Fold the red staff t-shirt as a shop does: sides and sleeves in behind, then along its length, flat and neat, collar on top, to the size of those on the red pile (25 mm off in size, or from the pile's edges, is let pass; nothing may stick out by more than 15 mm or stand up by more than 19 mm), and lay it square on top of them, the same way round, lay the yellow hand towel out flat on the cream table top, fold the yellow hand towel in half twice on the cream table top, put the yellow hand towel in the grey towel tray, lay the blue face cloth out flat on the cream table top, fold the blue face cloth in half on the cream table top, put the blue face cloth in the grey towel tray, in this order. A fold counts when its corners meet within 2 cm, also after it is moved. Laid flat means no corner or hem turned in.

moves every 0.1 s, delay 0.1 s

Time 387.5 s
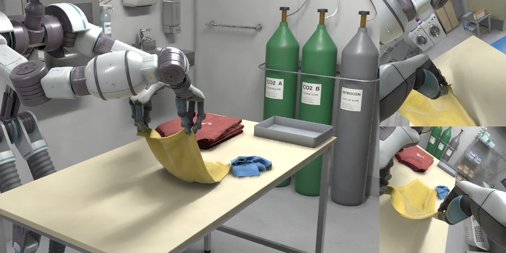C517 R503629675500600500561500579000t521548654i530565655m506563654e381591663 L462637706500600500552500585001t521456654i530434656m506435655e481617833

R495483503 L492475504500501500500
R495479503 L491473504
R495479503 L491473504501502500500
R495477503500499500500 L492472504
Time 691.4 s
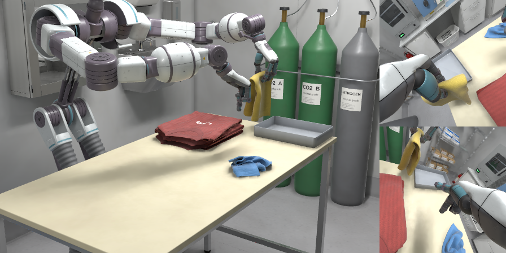C517 R552643786499600500594501535000t581608603i524568656m508554593e424594726 L587629864484598511420481557006t518462654i529435655m506436656e519591971

R529509526500497499500t456446493i498501499 L501511498
R525509522t456445493 L501511498500500501500
R522508520500498499500t456446493 L501509499
R519507516500498499500t456446494e517500518 L501507499
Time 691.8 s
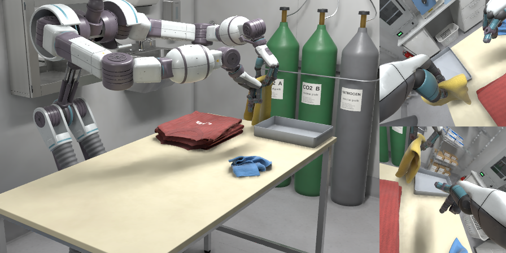C517 R565646797499600500592501539000t581608603i524569656m508554593e437596737 L588634864483598512421480557006t518462654i529435655m506436656e519593970

R515505513500498499500t455445492 L500506499
R510503509t456446493 L500504499
R505504506t456446493 L499504499
R503501502t456446493
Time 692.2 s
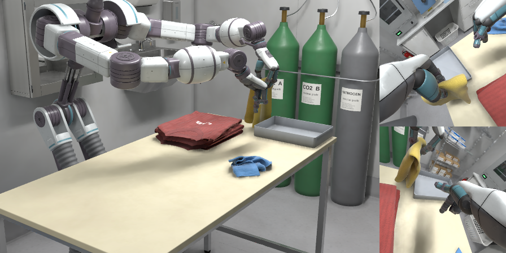C517 R570649802500600500591500541000t581608603i524569656m508554593e443596744 L588636863483598512421480557006t518462654i529435655m506436656e519593970

Rt456446493 L500500500
Rt454444492
Rt453444492i499501499
Rt455446493
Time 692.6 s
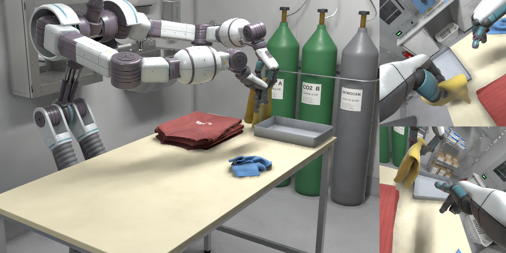C517 R571649802500600500591500541000t581608604i524569656m508554593e444597745 L588636863484598512421480557006t518462654i529435655m506436656e519593970

Rt455445492
Rt455445493
Rt453443492i500498499
Rt452443492
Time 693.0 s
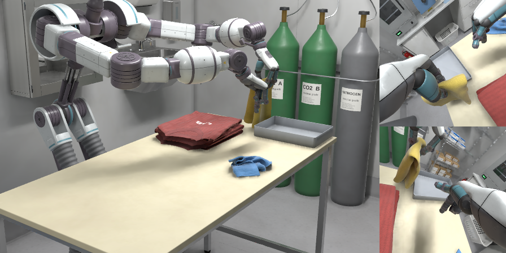C517 R571649802500600500591500541000t581608604i524569656m508554593e444597744 L588636863484598512421480557006t518462654i529435655m506436656e519593970

Rt454445493i499501500
Rt454445493
Rt453444492
Rt452443492i500498499
Rt452443491
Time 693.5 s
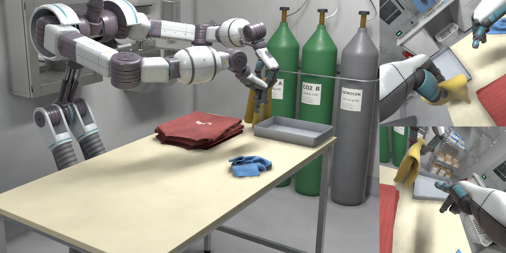C517 R571649802500600500591500541000t581608604i524570656m508554593e444597744 L588636863484598512421480557006t518462654i529435655m506436656e519593970

Rt453445493 L502500499501500501500
Rt451443492i500502500 L504500497
Rt453445493i500502500 L506501494501499501500
Rt454445489 L509502493501499502500
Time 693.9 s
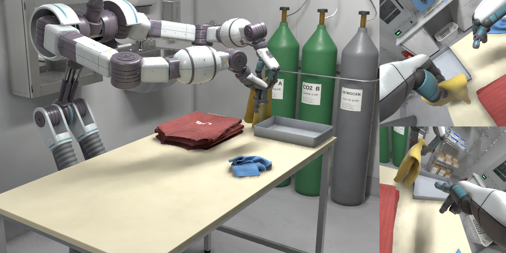C517 R571649802500600500591500541000t579606606i524569656m508554593e444597744 L589636863483598513421479557006t518462654i529435655m506436656e520594969

Rt458446485i499501499 L511502491502500502500
Rt461449486 L512502490502500502500
Rt462449486 L512502490502500502500
Rt460449488i498500499 L512503490502500502500
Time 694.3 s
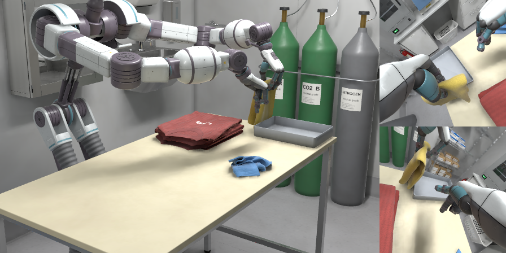C517 R571649802500600500591500541000t577605609i524571656m508554593e444597744 L593637859480597514421475556006t518463654i529435655m506436656e523596962

Rt457446491i498500499 L512503490502500502500
Rt455444492 L512504491502500502500
Rt455444492 L511505492502500502500
Rt456446494 L510505491502500502500
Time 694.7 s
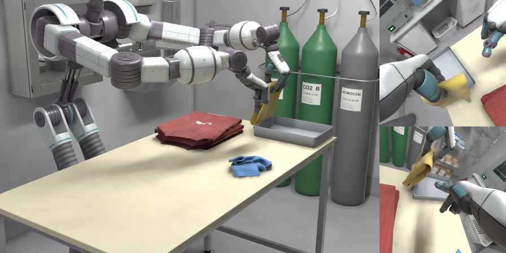C517 R571649802500600500591500541000t581608604i524570656m508554593e444597744 L598639855476596517422471556006t518463654i529435655m506436656e527597953

Rt454444492 L510506492502500502500e507499483
Rt456446493 L511507491502500503500
Rt454444492 L511508492502499503500
Rt454444492 L511508491502500502500
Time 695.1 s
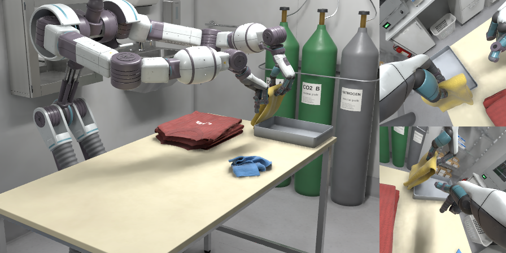C517 R571649802500600500591500541000t581608604i524570656m508554593e444597744 L603642852472594520424466555006t518463654i529435655m506436656e530598945

Rt455445493i499501499 L511510492502500502500
Rt455445493 L510510492502500502500
Rt455445492 L509510492502500502500
Rt455445493 L510510493502500502500
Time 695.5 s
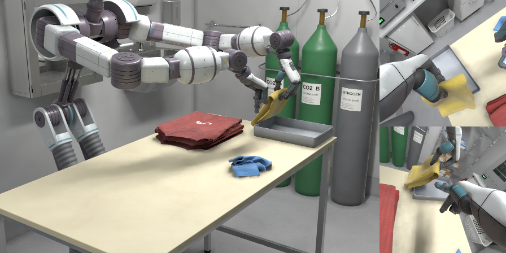C517 R571649802500600500591500541000t581608604i524570656m508554593e444597744 L607646848468592522425461554006t518463654i529435655m506436656e532599936

Rt453443492 L510512492502500502500
Rt452443492 L511513492502500502500
Rt454445493 L511515492502500502500
Rt454445493 L510516493502500502500
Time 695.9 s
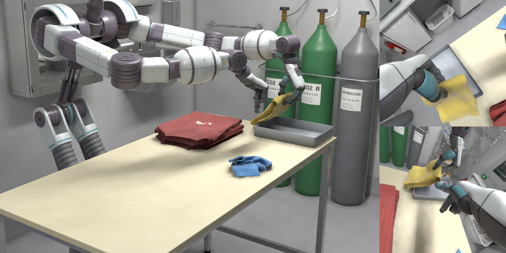C517 R571649802500600500591500541000t581607604i524570656m508554593e444597744 L611651845464590525427457553006t518463654i529435655m506436656e533600927

Rt454445492i500501500 L509515493502500501500
Rt452443492 L508513494502500501500
Rt452443492 L506509495
Rt453445493 L504506497
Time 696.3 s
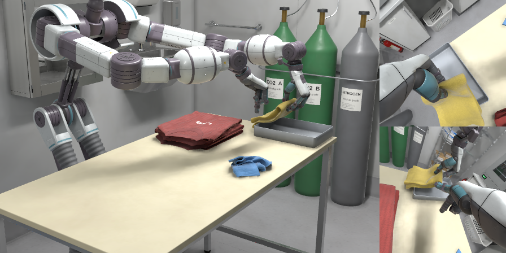C517 R571649802500600500591500541000t581607604i524570656m508554593e444597744 L615657842462588527428453552006t518463654i529435655m506436656e534601917

Rt453445493
Rt453444492
Rt451443492
Rt451443491
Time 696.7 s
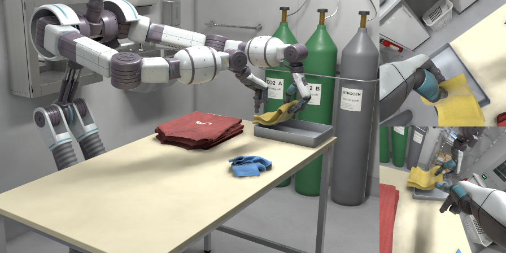C517 R571649802500600500591500541000t581607604i524570656m508554593e444597744 L616659842462588528428453551006t518463654i529435655m506436656e534601915

R500500500t455446490
Rt460448486i499500499
Rt461449486 L500500500
Rt462449486i499499499
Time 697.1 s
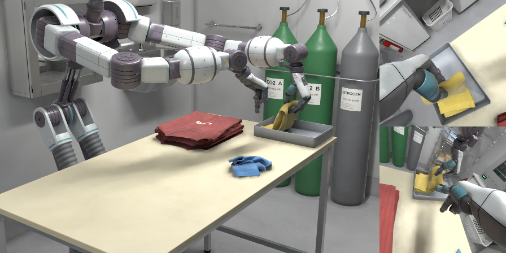C517 R571649802500600500591500541000t574604611i524572657m508554593e444597744 L616659842462588528428453551006t518463654i529435655m506436655e534601916

Rt460447485
Rt459447487i498499499
Rt456445491
Rt455445492
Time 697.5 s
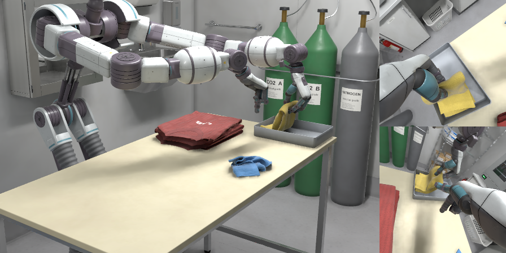C517 R571649802500600500591500541000t581607604i524571656m508554593e444597744 L616659842462588528428453551006t518463654i529435655m506436655e534601916

Rt457446494i497500499
Rt457447494
Rt456445493i497499499
Rt456445493
Rt458447494 L501501499
Rt458447495i496499499 L502503499
Rt458447494 L503504498
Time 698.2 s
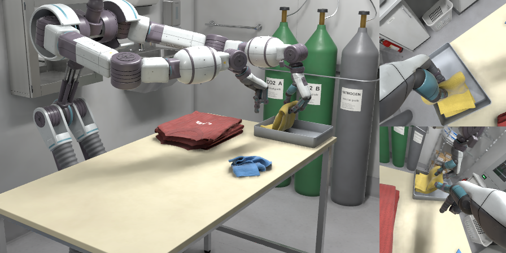C517 R571649802500600500591500541000t581608604i524570656m508554593e444597744 L617659841462588527428453551006t518463654i529435655m506436655e534601915

Rt457446494 L503504498
Rt457446494i496499498 L503504498
Rt458447494 L503504498499500499500
Rt458447495i497499499 L503504498
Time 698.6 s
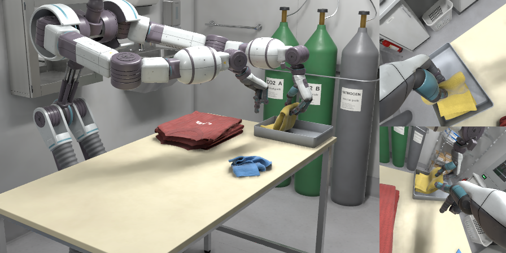C517 R571649802500600500591500541000t581608604i524569656m508554593e444597744 L618661840462588527428453552006t518463654i529435655m506436655e534602913

Rt458447494 L503504498
Rt457446493i496499499 L503504497500499499500
Rt458447494 L503504497
Rt458448495i496499498 L502505498500500499500
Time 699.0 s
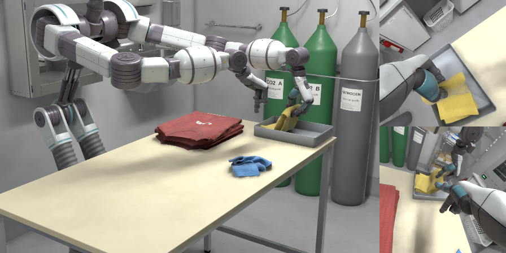C517 R571649802500600500591500541000t581608604i524569656m508554593e444597744 L619663839463589526427454551006t518463654i529435655m506436655e534602912

Rt459448494 L503504498
Rt459448495i496498498 L503504499499500499500
Rt457447494 L503504498
Rt457447494i496498498 L503505498
